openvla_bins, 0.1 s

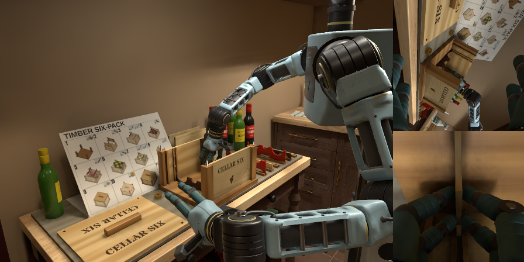R 55 140 1224, -16 89 42, -69 20 -69, 0, tips 18 -8 130, 19 8 131, -19 8 131, -19 -8 130. L -13 191 658, -40 8 91, -51 -85 -14, 112, tips 19 66 131, 19 -66 131, -19 -66 131, -19 66 131. Base. Camera 533, -3 -96 -27

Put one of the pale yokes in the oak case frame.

128 128 128 128 128 128 0 128 126 130 128 130 131 128 130 130 128 126 131 128 128 128 128 128 128 255 128 128 128 128 128 128 128 128 128 128 128 128 128 128 128
